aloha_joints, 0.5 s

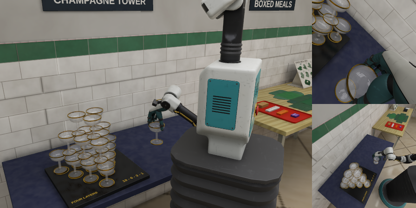R joints -1 18 127 2 -92 28, 401 -321 245, 0 0 -100, 93 -38 0, 79, tips 15 1 126, 21 94 127, 3 96 125, -12 92 121, -28 94 107. Torso joints 440. Base. Camera -160 860 825, 41 -85 -33, -90 -43 0
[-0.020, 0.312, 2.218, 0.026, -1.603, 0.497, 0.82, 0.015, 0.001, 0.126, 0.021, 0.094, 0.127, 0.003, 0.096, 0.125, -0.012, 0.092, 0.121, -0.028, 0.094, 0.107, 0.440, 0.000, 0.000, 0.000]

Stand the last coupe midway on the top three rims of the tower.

[0.401, 0.005, 2.083, -0.197, -1.858, 0.207, 0.67, 0.016, 0.034, 0.126, 0.020, 0.077, 0.128, 0.004, 0.083, 0.124, -0.012, 0.089, 0.121, -0.028, 0.094, 0.107, 0.441, 0.000, 0.000, 0.000]
